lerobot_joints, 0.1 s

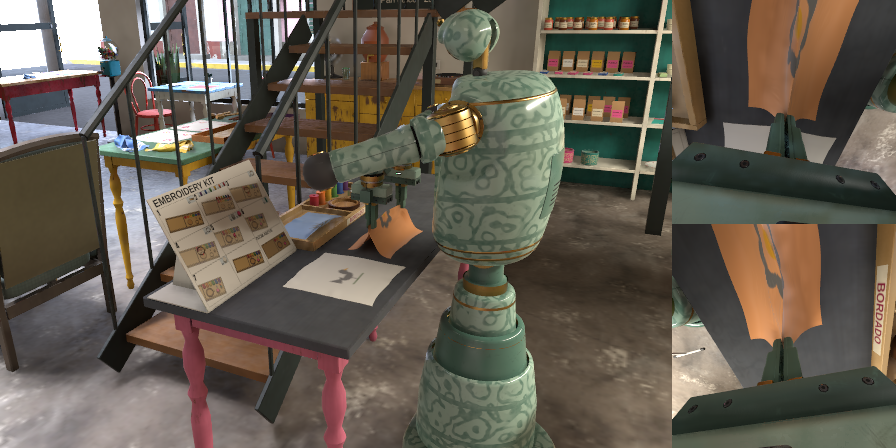R joints 75 40 -94 131 100 -107 39, 312 -134 926, 0 0 -100, 100 -5 0, 2. L joints 77 28 -95 123 103 -107 37, 324 75 926, 0 0 -100, -100 5 0, 2. Torso joints 370. Base. Camera -316 1552 1520, 43 -84 -35, -89 -45 -2
{"right_j1.pos": 74.6, "right_j2.pos": 40.4, "right_j3.pos": -93.5, "right_j4.pos": 131.3, "right_j5.pos": 100.4, "right_j6.pos": -106.6, "right_j7.pos": 38.6, "right_grip.pos": 2, "left_j1.pos": 76.9, "left_j2.pos": 28.1, "left_j3.pos": -94.9, "left_j4.pos": 123.3, "left_j5.pos": 102.5, "left_j6.pos": -106.6, "left_j7.pos": 37.2, "left_grip.pos": 2, "t1.pos": 370.0, "forward.pos": 0.0, "left.pos": 0.0, "turn_left.pos": 0.0}

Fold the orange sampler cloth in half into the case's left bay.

{"right_j1.pos": 78.8, "right_j2.pos": 40.3, "right_j3.pos": -92.6, "right_j4.pos": 131.9, "right_j5.pos": 106.0, "right_j6.pos": -107.8, "right_j7.pos": 39.4, "right_grip.pos": 5, "left_j1.pos": 80.9, "left_j2.pos": 28.2, "left_j3.pos": -93.9, "left_j4.pos": 124.1, "left_j5.pos": 107.6, "left_j6.pos": -107.5, "left_j7.pos": 37.9, "left_grip.pos": 5, "t1.pos": 370.0, "forward.pos": 0.0, "left.pos": 0.1, "turn_left.pos": 0.0}
